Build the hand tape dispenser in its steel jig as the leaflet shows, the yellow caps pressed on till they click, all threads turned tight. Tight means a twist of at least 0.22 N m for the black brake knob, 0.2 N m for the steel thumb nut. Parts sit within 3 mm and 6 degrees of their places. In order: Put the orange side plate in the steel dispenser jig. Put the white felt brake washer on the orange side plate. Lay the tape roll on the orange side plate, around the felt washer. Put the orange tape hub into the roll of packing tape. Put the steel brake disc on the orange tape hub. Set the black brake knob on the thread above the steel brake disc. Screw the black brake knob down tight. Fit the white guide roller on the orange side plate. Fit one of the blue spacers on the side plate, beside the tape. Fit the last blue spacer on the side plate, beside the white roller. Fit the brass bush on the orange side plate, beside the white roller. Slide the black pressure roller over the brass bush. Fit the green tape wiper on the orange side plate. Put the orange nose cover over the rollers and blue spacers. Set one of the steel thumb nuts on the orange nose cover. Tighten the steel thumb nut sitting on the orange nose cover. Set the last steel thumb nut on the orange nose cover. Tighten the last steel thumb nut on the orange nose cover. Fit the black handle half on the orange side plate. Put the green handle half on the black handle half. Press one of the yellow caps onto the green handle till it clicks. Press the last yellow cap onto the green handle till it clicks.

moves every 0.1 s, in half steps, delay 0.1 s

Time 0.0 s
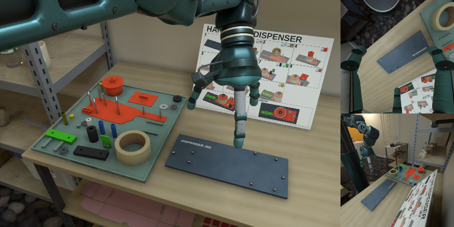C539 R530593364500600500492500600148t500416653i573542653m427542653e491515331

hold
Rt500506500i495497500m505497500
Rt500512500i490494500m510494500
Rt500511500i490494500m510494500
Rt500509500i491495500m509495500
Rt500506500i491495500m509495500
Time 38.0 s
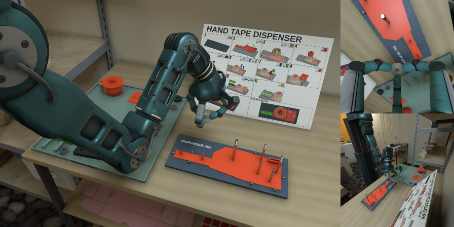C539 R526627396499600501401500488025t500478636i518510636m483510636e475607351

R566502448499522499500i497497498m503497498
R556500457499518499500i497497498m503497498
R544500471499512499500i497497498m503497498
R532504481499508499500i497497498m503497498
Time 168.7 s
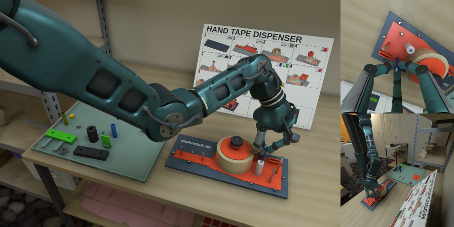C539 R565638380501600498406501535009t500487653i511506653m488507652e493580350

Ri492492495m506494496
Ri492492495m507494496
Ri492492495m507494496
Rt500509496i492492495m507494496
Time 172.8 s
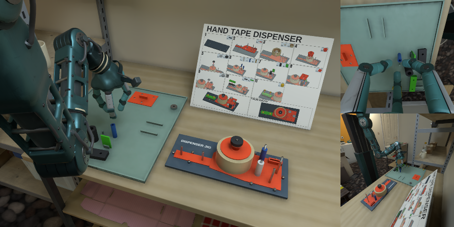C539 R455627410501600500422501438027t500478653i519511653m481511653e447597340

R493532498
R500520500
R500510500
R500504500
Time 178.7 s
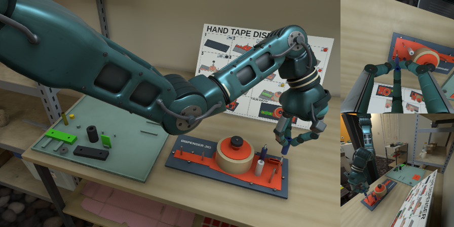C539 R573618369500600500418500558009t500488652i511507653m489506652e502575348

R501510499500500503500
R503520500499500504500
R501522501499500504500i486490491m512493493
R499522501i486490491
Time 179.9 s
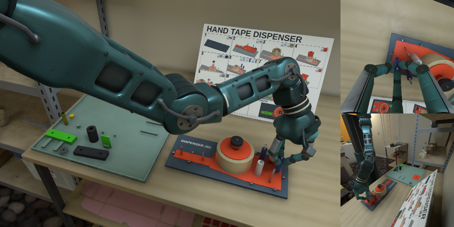C539 R573637369497600499418498558009t500488652i511507653m489506652e502574348

Ri486490491
Ri486490491
Ri486490491
Ri486490491
Rt500508496i489492493m509495495
Rt500503499i496497498m503498499
Rt500499500i501500500m499500500
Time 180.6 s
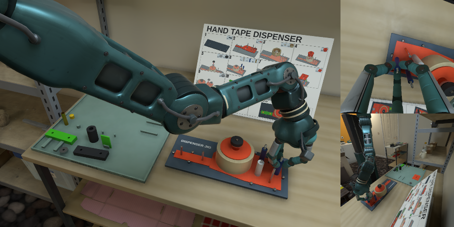C539 R573639369497600499418498558011t500487653i512507653m488507653e502574348

Rt500499500i501501500
Rt500498500i501501500m499501500
R500502500t500498500i502501500m498501500
Rt500495500i505503500m495503500
Ri504502500
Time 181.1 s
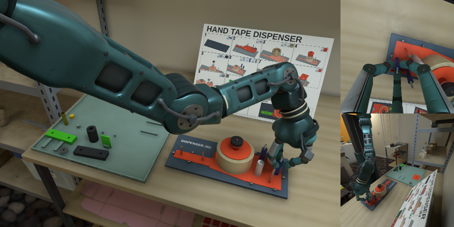C539 R573639369497600499418498558015t500485653i514508653m486508653e502574348

Rm497502500
Ri501500499
hold
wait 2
R499484501t500498500i501501500
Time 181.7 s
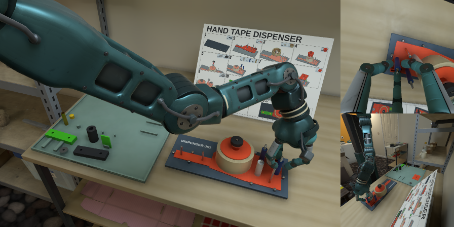C539 R573639369497600499418498558023t500481653i517510652m483510653e503574348

R496466501
R487448507500498500500t500499500
R474436516500494500500
R453430534500488500500
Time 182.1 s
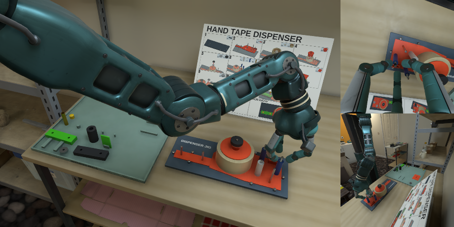C539 R571631370498600499418498557024t500479653i518510652m483510653e501575348

R430438548499484501500
R411460563499478501500
R398486570501474501500
R393498570501472501500
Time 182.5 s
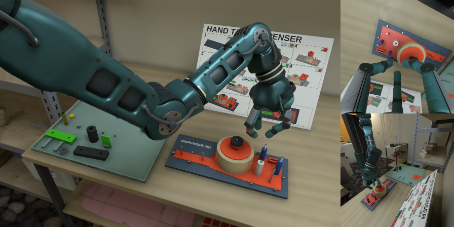C539 R555620381498600499411499545024t500479653i518510652m483510653e493580351

R391500566501472501500
R390500561501470501500
R387502559501470501500
R384502556501468501500
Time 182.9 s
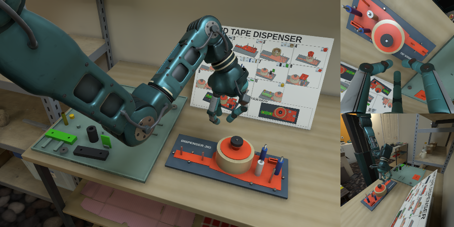C539 R532620395499600500403499525024t500479653i518510652m483510653e479587353

R383502551501468501500
R382500547500466500500
R382500544500466500500
R379500541501466501500
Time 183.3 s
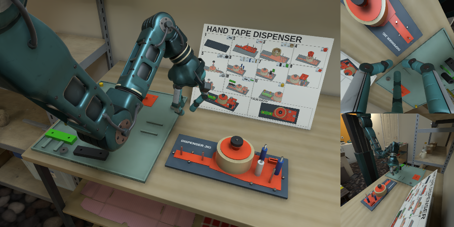C539 R507620406499600499400499501024t500479653i518510652m483510653e466591353

R379500539500464503500
R379500536501464501500
R379502533501464501500
R378502531501464501500
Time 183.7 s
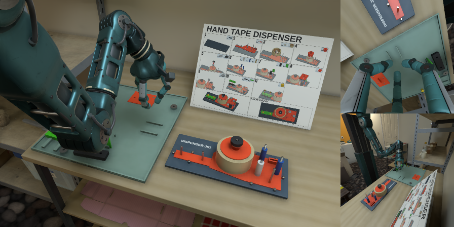C539 R481620414500600500403500475024t500479653i518510652m483510653e456593352

R376500530501462501500
R375500526500462500500
R375498523500464500500
R375498520501466501500
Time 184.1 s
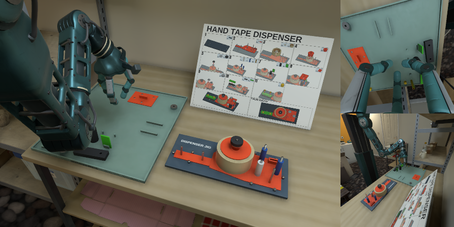C539 R451620420501600500416500447024t500479653i518510652m483510653e444592353

R375500517500466503500
R375500514500466503500
R375502512501466501500
R387512509500470500500
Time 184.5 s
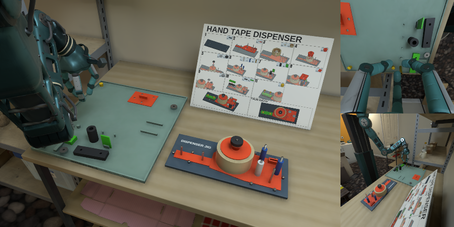C539 R427620423500600500429500429024t500479653i518510652m483510653e437591355

R404526507500476500500
R433542506501484501500
R463554505501490501500
R486550503
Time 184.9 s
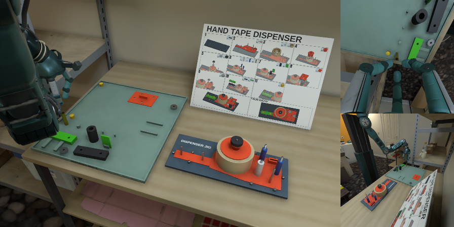C539 R408628425501600500442501419024t500479653i518510652m483510653e429589355

R499536501
R503522500
R503512500
R500504500
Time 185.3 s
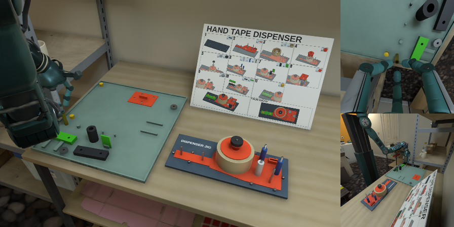C539 R408634425500600500442500418024t500479653i518510652m483510653e429589354

hold
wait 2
R500510500
R500518500
R500524500
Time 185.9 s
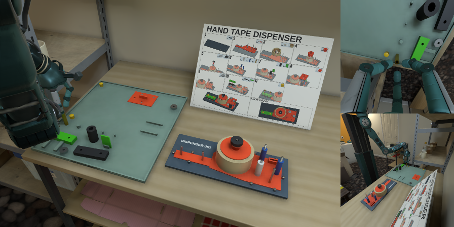C539 R408635425500600500442500418024t500479653i518510652m483510653e429590354

R501526501
R503522500
R500514500
R500506500
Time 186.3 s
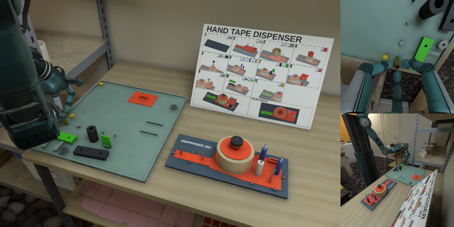C539 R408640425500600500442500418024t500479653i518510652m483510653e430590353

R500502500
hold
hold
Rt500505500i496498500m505497500
hold
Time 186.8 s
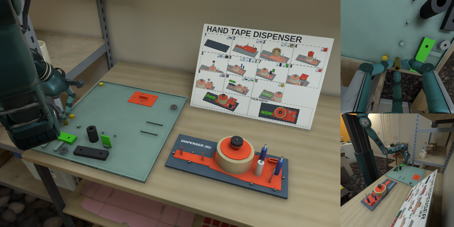C539 R408641425500600500442500418023t500480653i518510652m483510653e430590353

Rt500505500i496498500
Rt500505500i496498500m505497500
Rt500505500i496498500m505497500
Rt500505500i496498500m505497500
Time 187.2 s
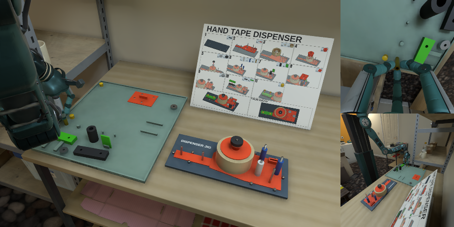C539 R408641425500600500442500418012t500486653i514508652m488507653e430590353

Rt500500499i498499500m501499499
Rt500504497i495497497m506496496
Rt500509495i490494494m511493493
Rt500512494i486492491m515491491
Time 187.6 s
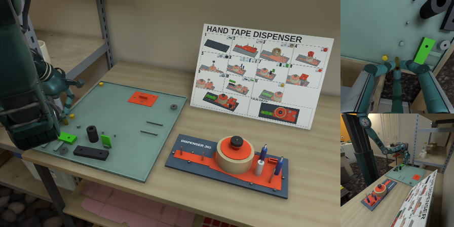C539 R408640425500600500442500418009t500487652i512507652m490506653e430590353

R500492500i487493493
R500476500i488493493m514492492
R503456497
R511438492499502501500m513492492
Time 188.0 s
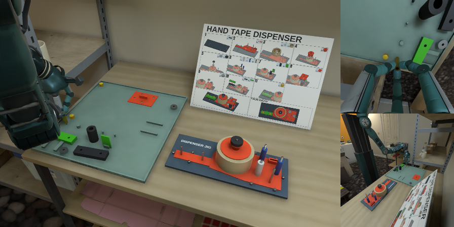C539 R408637425500600500442500418007t500488652i511506652m491505652e430590353

R533426485499508501500
R560424476500514500500
R587440466499518499500
R607468458499524499500
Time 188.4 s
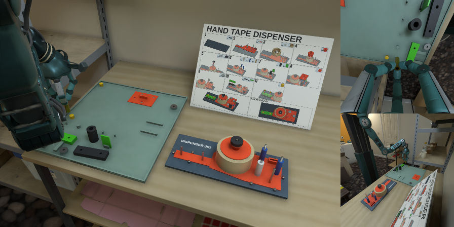C539 R420621420500600501435500424007t500488652i511506652m491505652e434591352

R618490453499530499500
R620498451499532499500
R618500450499534499500
R617500446499536499500
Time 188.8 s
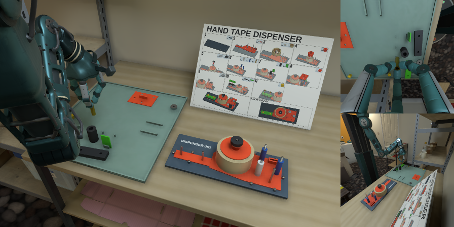C539 R442619411500600500422500438007t500488652i511506652m491505652e441595346

R617502443499540499500
R617502446500542500500
R618502447499542499500
R618500450499544499500
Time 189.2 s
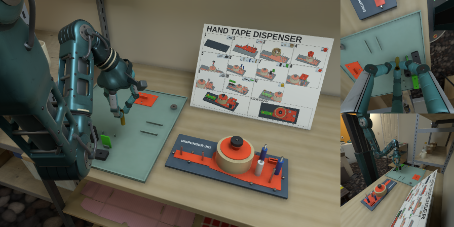C539 R470619398499600500406499467007t500488652i511506652m491505652e450598337

R620500454499546499500
R621500459500544497500i489492493m513491492
R624500461500542497500i489492493m513491492
R625500463499542499500i489492493m513491492
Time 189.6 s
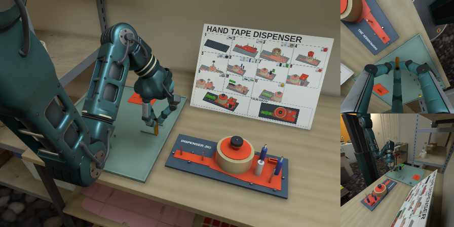C539 R492619390499600501400499495007t500488652i511506652m491505652e455598336

R625500463499540499500i489492493m513491492
R624500461499538496500i489492493m513491492
R622500460499536496500i489492493m513491492
R624500459499534499500i489492493m513491492
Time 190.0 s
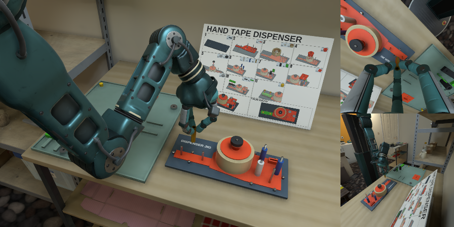C539 R521620380499600500404499526007t500488652i511506652m491505652e468594341

R623500454499530499500i489492493m513491492
R621500450500528497500i489492494m512491492
R616500450500526497500i489492494m512491492
R606498451500524497500i489492493m512490492
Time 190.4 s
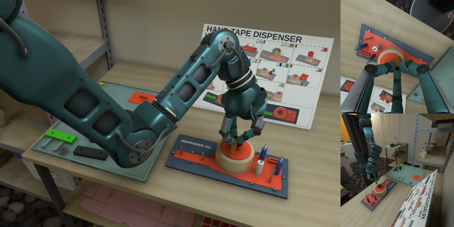C539 R543620371499600500410499544007t500488652i511506652m491505652e479591343

R591498457500520497500i489492493m512490492
R577500465499516499500i489492493m512490492
R559502474499512499500i489492493m512490492
R538504485500508497500i489492493m512490492
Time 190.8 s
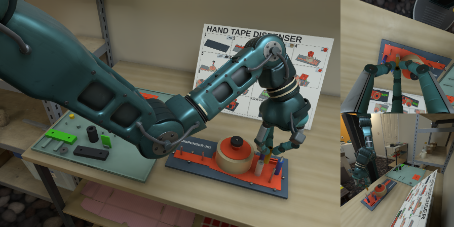C539 R562620363499600500417499556007t500488652i511506652m491505652e492584343

R521504493i489492493m512490492
R509504497i489492493m512490492
R503504500i489492493m512490492
Ri489492493m512490492
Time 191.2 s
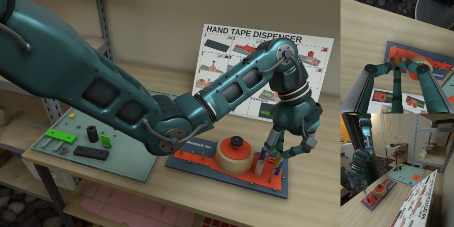C539 R566621361500600500418500558007t500488652i511506652m491505652e495582342

Ri489491493m512490492
Ri489491493m512490492
Ri489491493m512490492
Ri490491493m512490492
Ri490491493m512490492
R500506500i490491493m512490492
R499514501501500499500i490491493m512489492
R499520501i490491493m512489492
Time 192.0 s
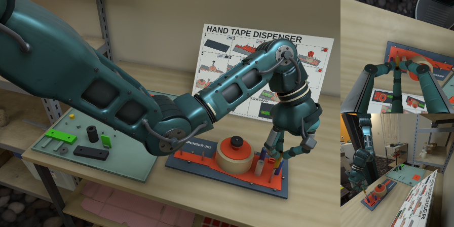C539 R566621361500600500418500558007t500488652i511506652m491505652e495582342

R500522500503500500500i490491494m512489492
R500530500i490491494m512489492
R499540499i490491494m512489492
R499546499i490491493m512489492
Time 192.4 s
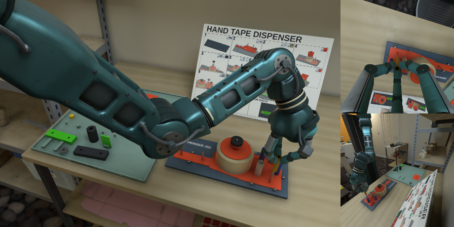C539 R566627361500600502418499558007t500488652i511506652m491505652e494583341

R500546500i490491493m512489492
R500540500i490491493m512489492
R499530501i490491493m512489491
R499518501i490491494m512489492
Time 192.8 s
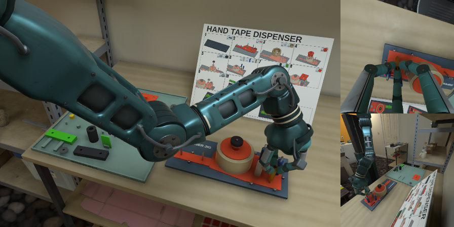C539 R566636361500600502418499558007t500488652i511506652m491505652e493584341

Ri490491494m512489492
Ri490491494m511489492
Ri490491493m511489492
Ri490491493m511489492
Rt500506497i495495497m506494496
Rt500501500i500500501m501500500
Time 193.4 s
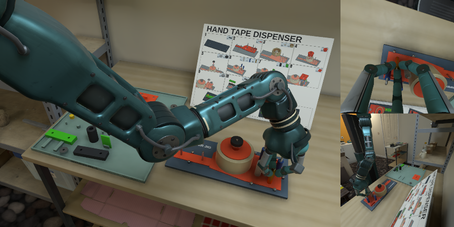C539 R566638362500600502418499558007t500488652i511506652m491505652e492585341

Rt500499500i501501500m499500500
R500500500t500498500i501501500m499501500
Rt500498499i502501499m498501499
Rt500497499i502501499m498501499
